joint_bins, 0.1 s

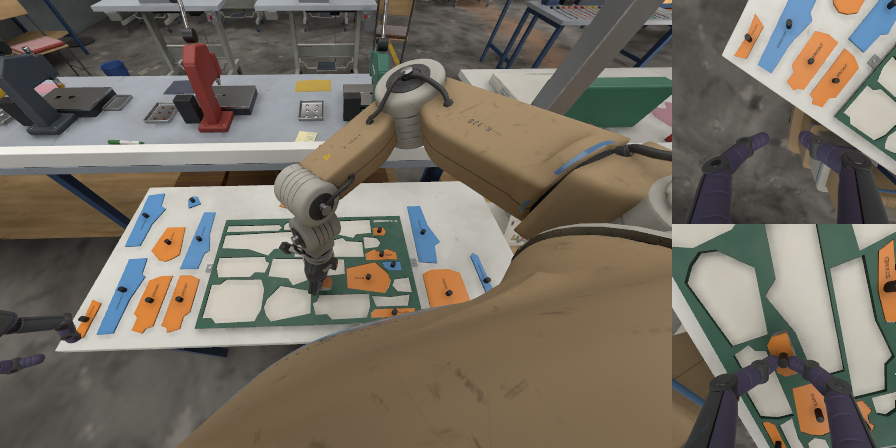R joints 86 6 -111 109 -70 -10 -120, 273 -93 53, -2 1 -100, 67 -74 -2, 7, tips 0 -13 145, 0 11 146. L joints 122 54 -127 120 -72 10 -107, 330 365 183, 0 0 -100, 19 -98 0, 33, tips 0 25 146, 0 -25 147. Torso joints 567. Base. Head -28 56. Camera 81 -30 604, 49 -26 -83, -47 -88 0

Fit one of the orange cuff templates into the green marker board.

127 127 127 126 129 127 126 0 128 128 128 128 128 128 128 128 128 128 128 128 128 67 128 128 128 128 128 128 128 128 128 128 128 128
